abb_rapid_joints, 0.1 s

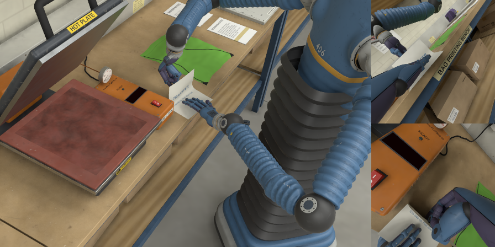R joints 48 52 -58 120 -117 101 -69, 551 -219 912, -33 43 -84, 51 -67 -54, 0, tips 22 47 91, 15 42 142, 6 34 80, -9 32 71. L joints 55 40 -93 122 30 -28 28, 463 -85 810, 10 -34 -93, -28 89 -36, 30, tips 62 -120 84, 27 -161 111, 4 -171 119, -19 -163 112. Torso joints 458. Camera 1074 1242 2157, -27 -68 -68, -95 28 11
T_ROB_R: MoveAbsJ [48.3,52.4,-57.9,120.1,-116.6,100.7,-69.4], vmax, fine, tool0;
T_ROB_R: g_MoveTo 0.0;
T_ROB_R: Set_thumb [22.0,47.2,90.7];
T_ROB_R: Set_index [15.5,42.0,141.8];
T_ROB_R: Set_middle [6.5,34.0,80.3];
T_ROB_R: Set_ring [-8.5,31.6,70.5];
T_ROB_L: MoveAbsJ [55.1,39.7,-93.3,122.0,29.9,-27.8,27.7], vmax, fine, tool0;
T_ROB_L: g_MoveTo 30.4;
T_ROB_L: Set_thumb [61.9,-120.3,83.9];
T_ROB_L: Set_index [27.1,-160.6,111.1];
T_ROB_L: Set_middle [4.3,-170.7,119.2];
T_ROB_L: Set_ring [-18.7,-162.5,111.7];
Set_torso [457.6];

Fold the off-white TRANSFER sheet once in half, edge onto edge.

T_ROB_R: MoveAbsJ [48.4,52.4,-57.8,120.3,-116.6,100.8,-69.2], vmax, fine, tool0;
T_ROB_R: Set_thumb [22.0,47.1,90.6];
T_ROB_R: Set_index [15.3,42.9,142.7];
T_ROB_R: Set_middle [6.3,33.7,80.8];
T_ROB_R: Set_ring [-8.7,31.2,71.0];
T_ROB_L: MoveAbsJ [56.1,38.6,-94.0,120.5,29.8,-27.1,28.3], vmax, fine, tool0;
T_ROB_L: g_MoveTo 31.0;
T_ROB_L: Set_index [27.0,-160.6,111.1];
T_ROB_L: Set_middle [4.3,-171.8,117.5];
T_ROB_L: Set_ring [-18.7,-162.6,111.7];
Set_torso [456.6];
